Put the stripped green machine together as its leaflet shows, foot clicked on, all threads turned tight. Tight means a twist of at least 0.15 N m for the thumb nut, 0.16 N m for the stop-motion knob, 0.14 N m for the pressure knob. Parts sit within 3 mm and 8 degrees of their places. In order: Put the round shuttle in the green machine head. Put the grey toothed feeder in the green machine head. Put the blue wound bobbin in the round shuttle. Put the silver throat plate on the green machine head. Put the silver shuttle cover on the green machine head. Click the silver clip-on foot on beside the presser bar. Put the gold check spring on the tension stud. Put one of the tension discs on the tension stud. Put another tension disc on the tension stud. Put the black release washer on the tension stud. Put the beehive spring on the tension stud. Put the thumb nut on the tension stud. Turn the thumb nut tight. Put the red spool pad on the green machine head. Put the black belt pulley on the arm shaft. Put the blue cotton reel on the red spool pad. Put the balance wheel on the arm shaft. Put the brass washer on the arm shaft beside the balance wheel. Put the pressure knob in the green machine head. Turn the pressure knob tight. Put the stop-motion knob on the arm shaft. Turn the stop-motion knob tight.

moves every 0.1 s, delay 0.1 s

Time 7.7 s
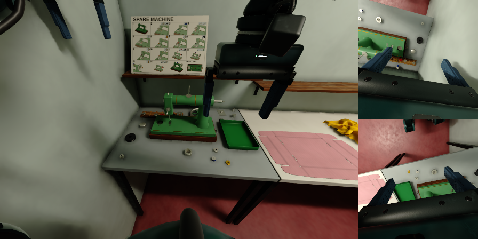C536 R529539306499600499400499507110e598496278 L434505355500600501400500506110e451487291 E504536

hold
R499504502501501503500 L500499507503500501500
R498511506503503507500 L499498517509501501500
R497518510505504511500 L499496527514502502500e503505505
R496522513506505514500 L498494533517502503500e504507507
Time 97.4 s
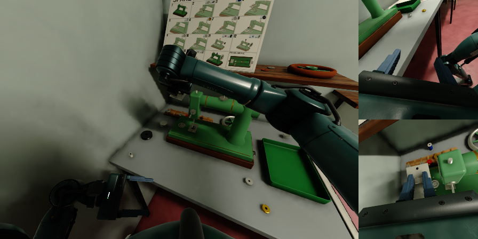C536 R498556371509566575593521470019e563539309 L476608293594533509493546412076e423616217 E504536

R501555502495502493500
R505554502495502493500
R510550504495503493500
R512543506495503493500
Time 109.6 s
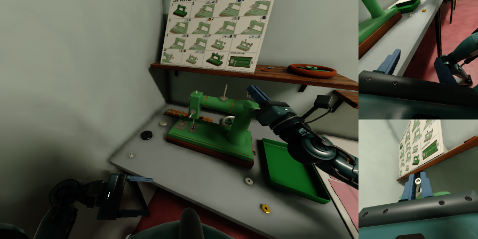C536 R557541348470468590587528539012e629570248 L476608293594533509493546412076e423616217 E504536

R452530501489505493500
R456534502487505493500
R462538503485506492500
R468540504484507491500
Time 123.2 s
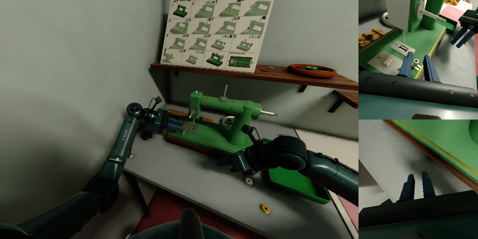C536 R538603319454579540584524549017e623577256 L503591359592538500500500400025e440601291 E504536

L509514499500508500500
L508513500
L507511500500501500500
L506508500
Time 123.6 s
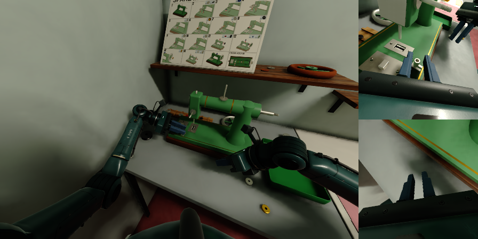C536 R538603319454579540584524549017e623577256 L506596358592537491490499400025e442599293 E504536

hold
hold
hold
L500500500500500500476
hold
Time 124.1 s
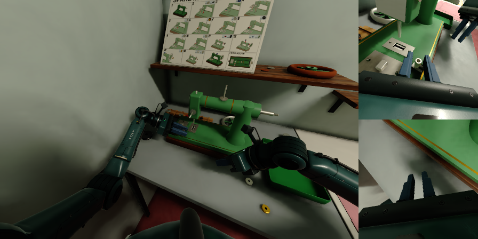C536 R538603319454579540584524549017e623577256 L508598358592537490490499401025e442600293 E504536

hold
hold
hold
hold
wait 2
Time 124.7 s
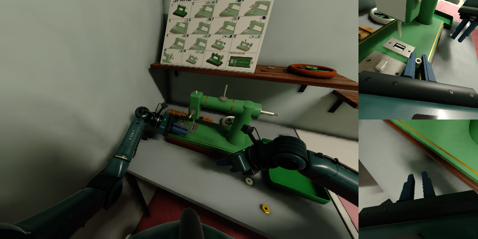C536 R538603319454579540584524549017e623577256 L508598358592537490490499401012e442600293 E504536

hold
hold
L496489503500499500500
L494480508500498500500e500493507
L497483521500494501500e504488512
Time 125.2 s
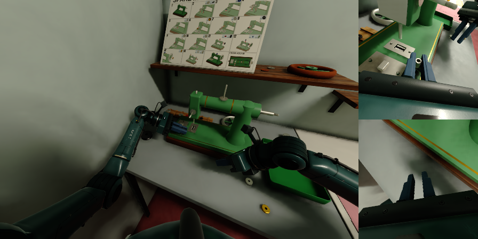C536 R538603319454579540584524549017e623577256 L507595359592537491491499400012e442599294 E504536

L506495532500491501500
L513505526500493500500
L515510513500496500500
L510508504
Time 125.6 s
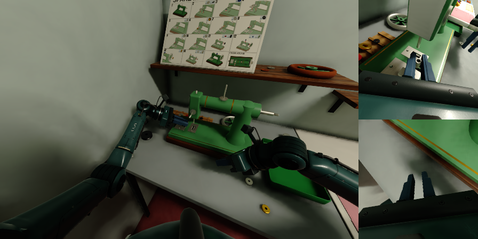C536 R538603319454579540584524549017e623577256 L510594369593538499500499400012e445594298 E504536

L504503501
hold
hold
L501500499501500500500
L504500499
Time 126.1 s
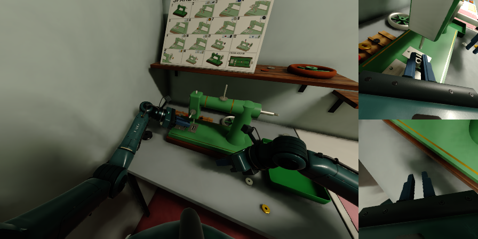C536 R538603319454579540584524549017e623577256 L511595370592538500501499400012e446594298 E504536

L506500499
L506501500
L505501500
L506501500
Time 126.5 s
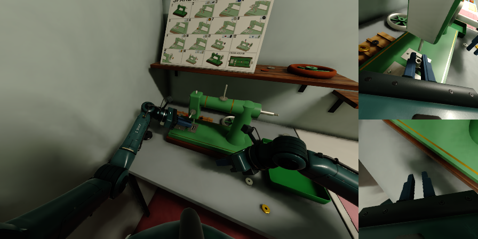C536 R538603319454579540584524549017e623577256 L514596370592538501501500400012e447594298 E504536

L506501500
L506502500
L506501500
L506500500
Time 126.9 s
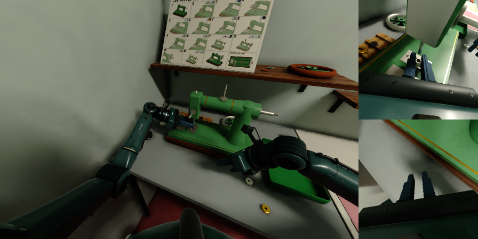C536 R538603319454579540584524549017e623577256 L516596370592538501501500400012e448594298 E504536

L505500500
L505501500
L505501500
L505500500
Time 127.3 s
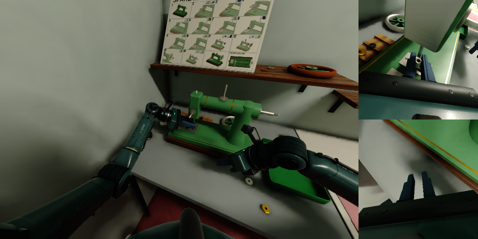C536 R538603319454579540584524549017e623577256 L518596370592538501501500400012e449594298 E504536

L505500500
L505500500
hold
L501499500
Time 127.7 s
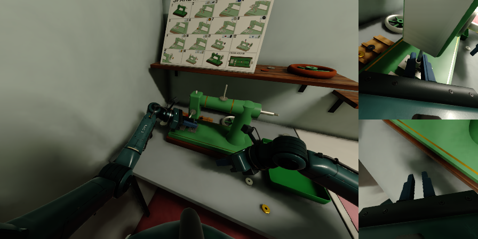C536 R538603319454579540584524549017e623577256 L520596370592538501501500400012e450593298 E504536

L500498500
L500496500
L500495500
L500495500
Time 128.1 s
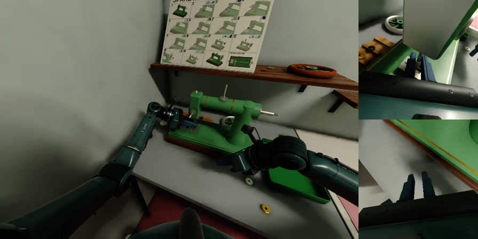C536 R538603319454579540584524549017e623577256 L521596370592538501501500400012e451593299 E504536

L500497500
hold
hold
L500496500
L500493499
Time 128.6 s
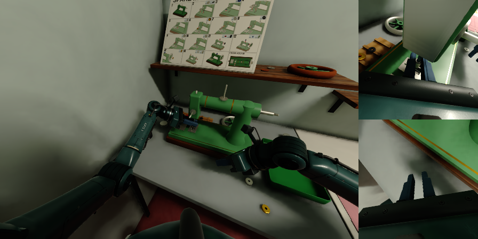C536 R538603319454579540584524549017e623577256 L521594370592538501501500400012e450593299 E504536

L500493499
L500492500
L500491500
L500491500501500498500
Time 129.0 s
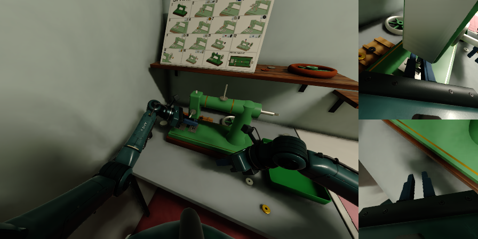C536 R538603319454579540584524549017e623577255 L520594369592539500501499400012e450592299 E504536

hold
hold
R499491499498503502500
R498482499495507505500
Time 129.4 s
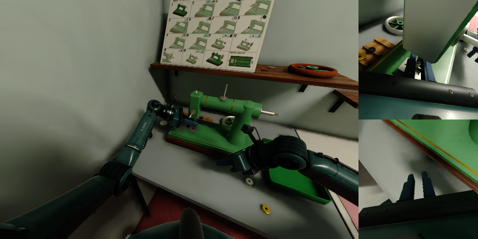C536 R538603319454579540584524548017e623577255 L521594369592539500501499400012e450592299 E504536

R496474500492510507500
R495470500491512509500
R494468500491513509500
R494469500491513509500
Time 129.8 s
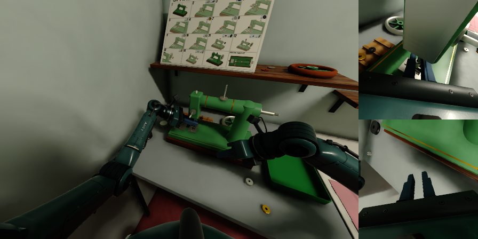C536 R536593319452579538587536534017e622576260 L521594369592539500501500400012e450592299 E504536

R492470501491514509500
R490471502492515508500
R488473502493515508500
R486475503493516508500
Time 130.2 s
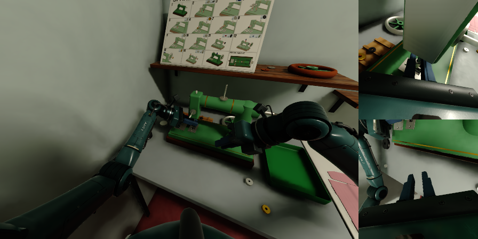C536 R533579320450578539586551508017e619574268 L521594369592539501501500400012e450592299 E504536

R485478504494516507500
R483481505495516507500
R482485506496517507500
R481488507497518506500e476500525
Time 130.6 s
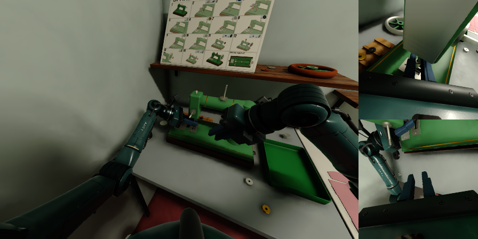C536 R526570323452576544579559483017e612572278 L521594369592539501501500400012e450592299 E504536

R481492509499518506500
R480495510500518506500
R481499511501517505500
R481503513503517505519
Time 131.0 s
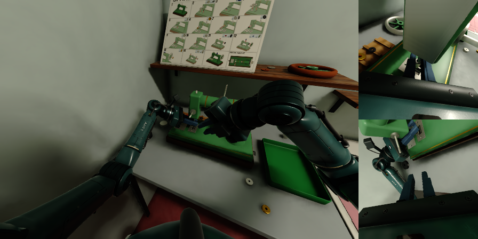C536 R518568327459573554566565462017e601572288 L521594369592539501501500400012e450592299 E504536

R483507514504517506500
R485510514505517506500
R487513514507517505500
R488514514508517505500
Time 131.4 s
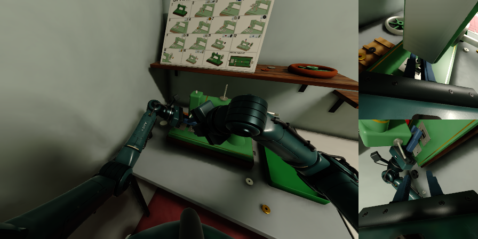C536 R511571334469567567550572452036e592575293 L521594369592539501501500400012e450592299 E504536

R490515513509516505500
R493516513509515505500
R496516512510515505500
R498516512511515504500
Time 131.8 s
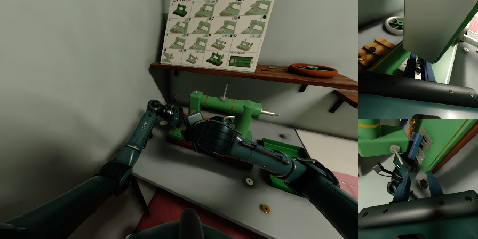C536 R507578340482556581533581451036e584581293 L521594369592539501501500400012e450592299 E504536

R500515511511515504500
R503514511511515504500
R506512511512514504500
R508512512512514504500
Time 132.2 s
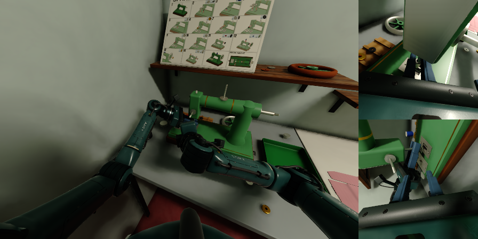C536 R507584345496544590520589458036e579587291 L521594369592539501501500400012e450592299 E504536

R509510512512514505500
R510508512512513504500
R512507511513513504500
R512506510513513504500
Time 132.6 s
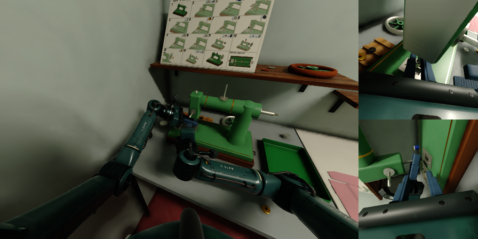C536 R511590351515526596506596473036e576592289 L521594369592539501501500400012e450592299 E504536

R511504508511513504500
R509504506509511503500
R508504509506508502500
R507504513503504501500
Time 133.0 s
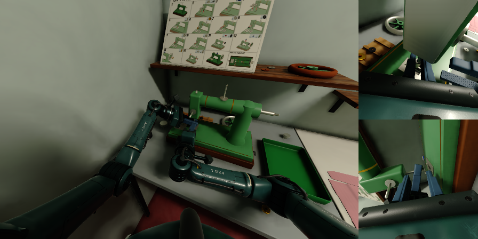C536 R515592354529513595498599487036e573595287 L521594369592539501501500400012e450592299 E504536

R505502509
R502500503
hold
hold
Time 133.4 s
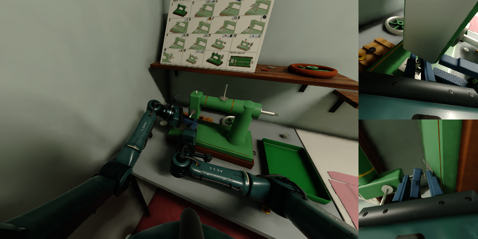C536 R517593358532511594496599490036e572595287 L521594369592539501501500400012e450592299 E504536

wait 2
R500498498
R500498497
R500498497
hold
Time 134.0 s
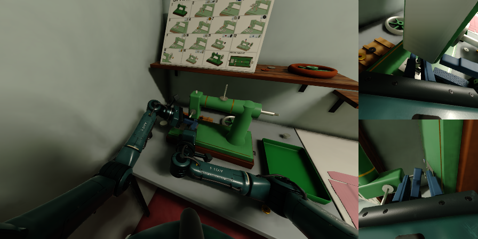C536 R517593358532511594496599490036e572595287 L521594369592539501501500400012e450592299 E504536

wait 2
R500499501
R501499503501500499500
R501498504
R502499504
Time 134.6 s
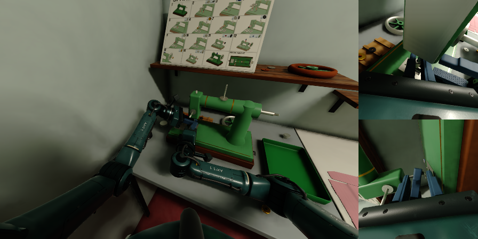C536 R517593358532511594496599490036e572595288 L521594369592539501501500400012e450592299 E504536

R502499504
R502499504
R502499504
R502500505
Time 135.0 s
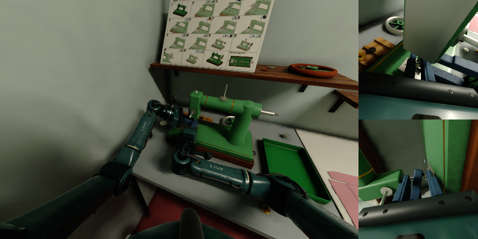C536 R518593361532510594497599490036e572594288 L521594369592539501501500400012e450592299 E504536

R502500505
R502499504
R502499503
R501499504
